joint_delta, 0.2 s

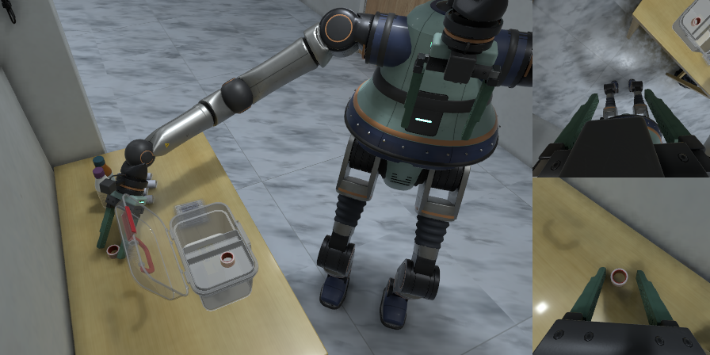R joints 37 50 -15 46 -116 46 -22, 586 -604 20, 67 -9 -74, -14 -99 -1, 52. L joints 137 4 -108 67 138 -98 59, 411 -2 400, 0 0 -100, 0 -100 0, 80. Torso joints 336. Camera 991 -70 784, -68 -25 -69, -35 94 0

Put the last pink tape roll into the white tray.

R503497499492501498494500
